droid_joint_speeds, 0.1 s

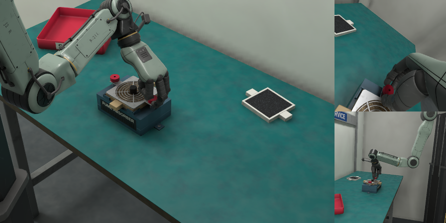R joints 19 8 96 -38 -110 94, 436 -252 99, 0 0 -100, -57 -82 0, 22, tips 20 36 149, 31 76 150, 8 77 150, -14 48 80. Torso joints 834. Base. Camera -693 -530 992, 76 16 -63, 21 -98 1

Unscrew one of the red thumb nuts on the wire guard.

[0.02, -0.43, 0.49, 0.02, 0.78, -1.16, 0.95, 0.011, 0.098, -0.019, -0.009, -0.039, -0.019, 0.000, -0.038, -0.020, 0.000, 0.000, -0.011, 0.000, 0.000, 0.000, 0.00]
